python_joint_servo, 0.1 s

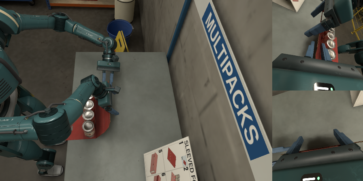R joints 106 7 -127 94 -111 53 97, 530 -7 977, 50 2 -87, 3 -100 -1, 104. L joints 50 39 -55 83 -69 69 -59, 491 89 982, -8 -82 -57, -98 -2 18, 22. Torso joints 474. Base. Camera 513 -471 1878, 12 50 -86, 99 -8 9
right.servo_j([1.846, 0.124, -2.210, 1.642, -1.929, 0.925, 1.698])
right.gripper.move(0.104)
left.servo_j([0.872, 0.683, -0.961, 1.450, -1.210, 1.200, -1.023])
left.gripper.move(0.022)
torso.move(0.474)
base.move(0.000, 0.000, 0.000)

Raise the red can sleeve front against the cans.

right.servo_j([1.846, 0.124, -2.212, 1.650, -1.939, 0.926, 1.711])
left.servo_j([0.871, 0.687, -0.960, 1.451, -1.209, 1.202, -1.024])
